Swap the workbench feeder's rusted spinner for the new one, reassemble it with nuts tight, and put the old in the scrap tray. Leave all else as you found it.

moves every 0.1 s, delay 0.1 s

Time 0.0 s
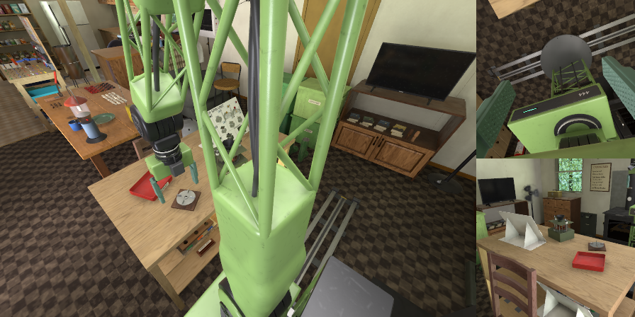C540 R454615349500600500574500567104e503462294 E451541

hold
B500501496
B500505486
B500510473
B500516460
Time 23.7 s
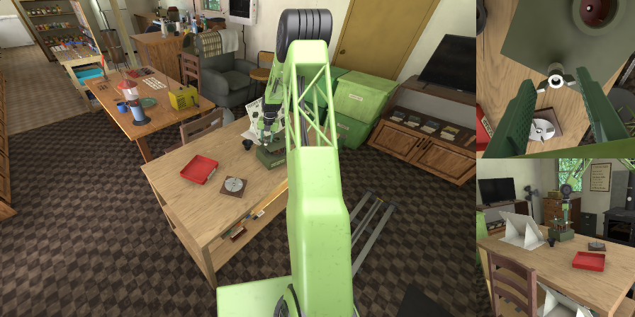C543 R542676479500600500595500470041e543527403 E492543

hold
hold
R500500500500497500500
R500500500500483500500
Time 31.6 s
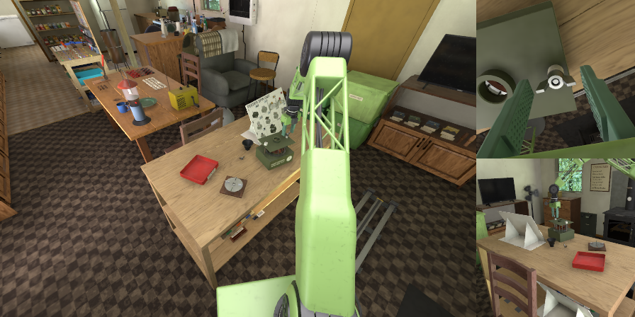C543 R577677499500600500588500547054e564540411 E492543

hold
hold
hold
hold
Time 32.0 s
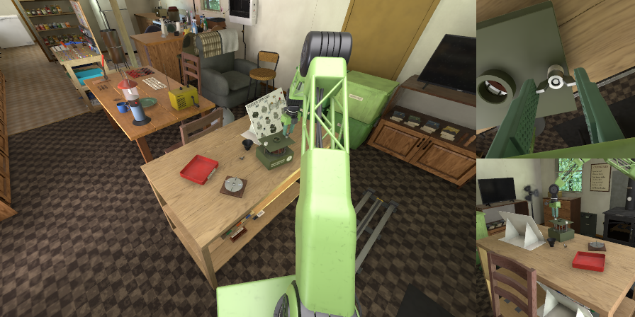C543 R577678499500600500588500547041e564540411 E492543

hold
R500499500500491500500
R500499500500475500500
R500499500500465500500
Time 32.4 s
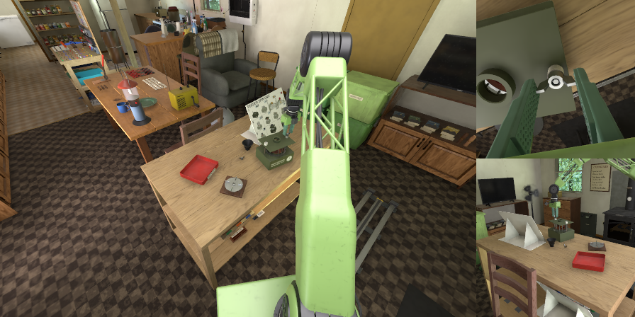C543 R577678499500600500582500557040e564540411 E492543

R500499500500461500500
R500499500500461500500
R500499500500467500514
R500499500500482500500
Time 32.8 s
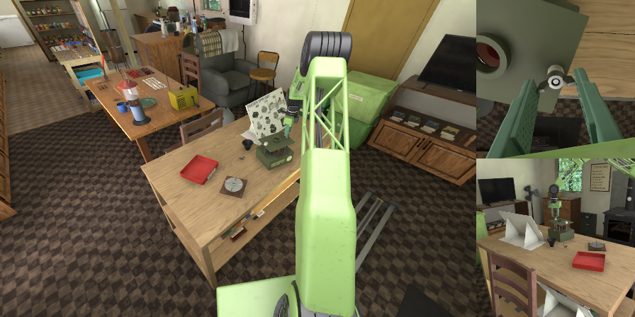C543 R577678498500600500538500592041e564540411 E492543

hold
hold
R497500501
R490499503
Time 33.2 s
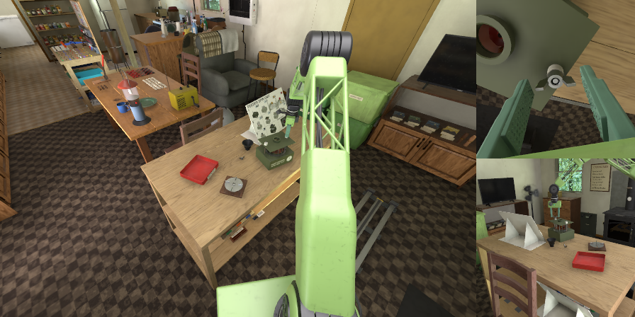C543 R577677499500600500529500596054e564540411 E492543

R487499506
R493499509
R505500508500501500500
R517500500500504501500
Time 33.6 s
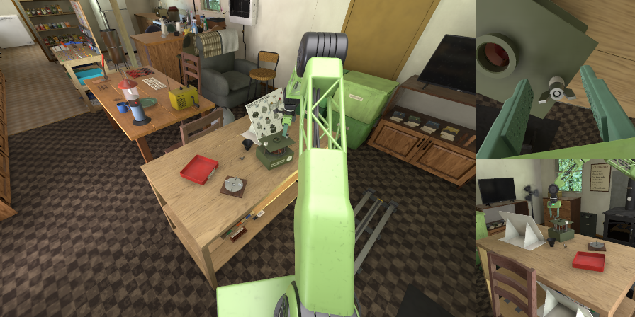C543 R573677501500600500529500596054e563542412 E492543

R525500495500507501500
R528499496500508500500
R525500503500508499500
R519500513500508499500
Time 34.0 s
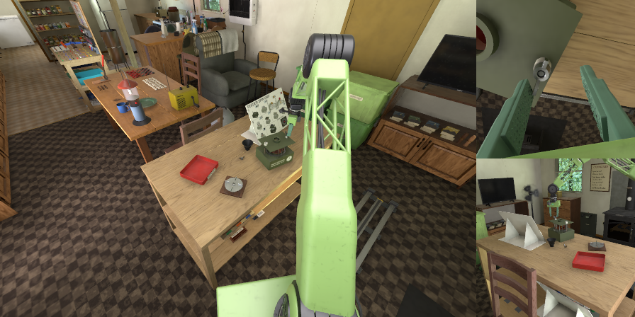C543 R583677501500600500539500592055e569542412 E492543

R510500519500508500500
R498500520500508500500
R488500518500508500500
R482500515501507500500
